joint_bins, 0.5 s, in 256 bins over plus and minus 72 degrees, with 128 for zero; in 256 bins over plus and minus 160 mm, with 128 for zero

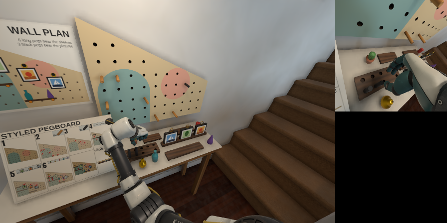R joints 42 -6 85 -39 -96 55, 596 -279 130, 9 0 -100, 45 -89 4, 26, tips 15 27 124, 24 67 125, 6 68 125, -10 40 66, -21 39 59. Torso joints 248. Base. Head -40 26. Camera 124 -61 647, 63 -57 -52, -64 -77 8

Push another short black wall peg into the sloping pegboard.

129 127 123 128 127 124 69 128 128 128 128 128 128 128 128 128 128 128 128 128 128 128 128 128 128 128 128 128
